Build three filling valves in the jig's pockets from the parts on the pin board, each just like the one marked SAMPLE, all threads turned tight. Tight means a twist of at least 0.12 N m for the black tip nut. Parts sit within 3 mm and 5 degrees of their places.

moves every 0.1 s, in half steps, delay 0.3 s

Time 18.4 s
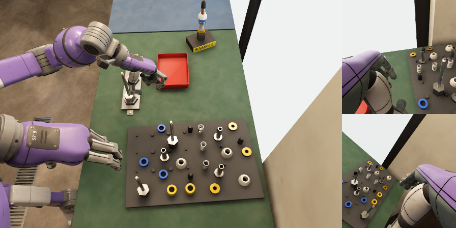C559 R456607291500600500599500517096t515488623i521606624m504606625r487607622e445587218 L480663362509593464403500475028t516483607i516423608m507456574r490460566e391656393

L532564472500510500500
L521542482500506500500
L512524490
L507516495500502498500
hold
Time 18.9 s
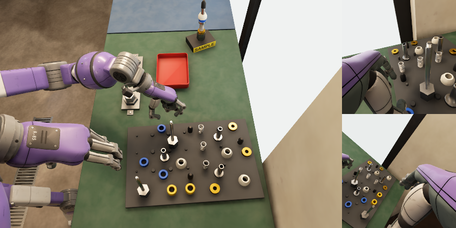C559 R456607291500600500599500517096t515488623i521606624m504606625r487607622e445587218 L491681353505593463401499486028t516483607i516423608m507456574r490460566e396662386

L500502500500500500500
hold
hold
L501504482
L504512461500498500500
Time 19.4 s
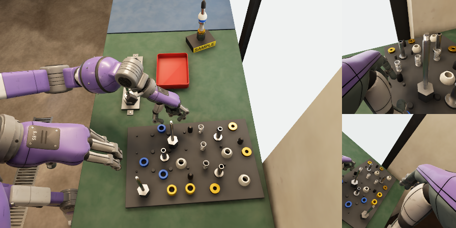C559 R456607291500600500599500517096t515488623i521606624m504606625r487607622e445587218 L493685351505593463401500488028t516483607i516423608m507456574r490460566e397663384

L506520442500496500500
L508524440500496500500
L504530451500496500500
L502534473
L500534488
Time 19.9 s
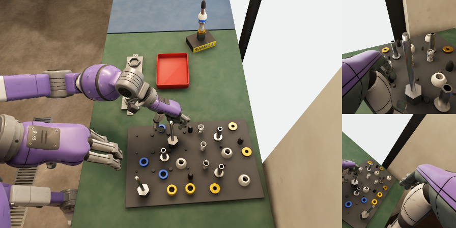C559 R456607291500600500599500517096t515488623i521606624m504606625r487607622e445587218 L494688342505593463401500486028t516483607i516423608m507456574r490460566e398665380

L502528498
L500516502
Lm500500502
hold
Lm499500503
